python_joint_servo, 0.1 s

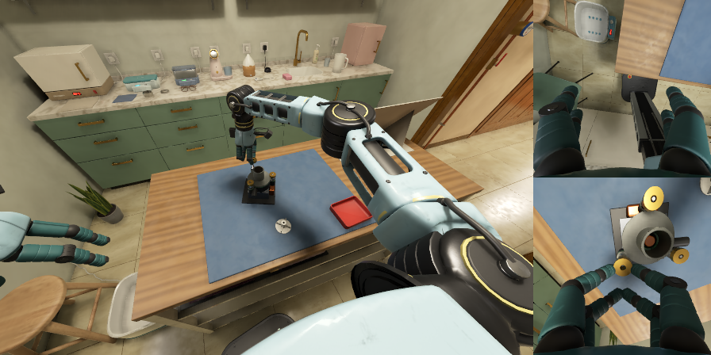R joints 94 26 -101 54 -82 85 64, 613 -220 146, 0 0 -100, -80 60 0, 17, tips 18 -15 130, 19 18 131, -19 6 127, -19 -6 127. L joints 129 63 -103 126 -63 98 -27, 352 213 296, 0 0 -100, 0 -100 0, 112, tips 19 66 131, 19 -66 131, -19 -66 131, -19 66 131. Torso joints 745. Base. Head -28 47. Camera 125 -38 586, 60 -33 -73, -47 -88 0
right.servo_j([1.649, 0.461, -1.758, 0.945, -1.425, 1.490, 1.111])
right.gripper.move(0.017)
right.move_thumb(0.018, -0.015, 0.130)
right.move_index(0.019, 0.018, 0.131)
right.move_middle(-0.019, 0.006, 0.127)
right.move_ring(-0.019, -0.006, 0.127)
left.servo_j([2.252, 1.101, -1.793, 2.199, -1.098, 1.708, -0.473])
left.gripper.move(0.112)
left.move_thumb(0.019, 0.066, 0.131)
left.move_index(0.019, -0.066, 0.131)
left.move_middle(-0.019, -0.066, 0.131)
left.move_ring(-0.019, 0.066, 0.131)
torso.move(0.745)
base.move(0.000, 0.000, 0.000)
head.move(-0.494, 0.812)

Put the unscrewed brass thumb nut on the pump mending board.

right.servo_j([1.660, 0.451, -1.756, 0.997, -1.425, 1.494, 1.171])
right.gripper.move(0.003)
right.move_thumb(0.019, -0.004, 0.126)
right.move_index(0.019, -0.002, 0.123)
right.move_middle(-0.019, 0.000, 0.124)
right.move_ring(-0.019, 0.001, 0.124)
left.servo_j([2.252, 1.102, -1.793, 2.199, -1.098, 1.708, -0.474])
head.move(-0.491, 0.812)
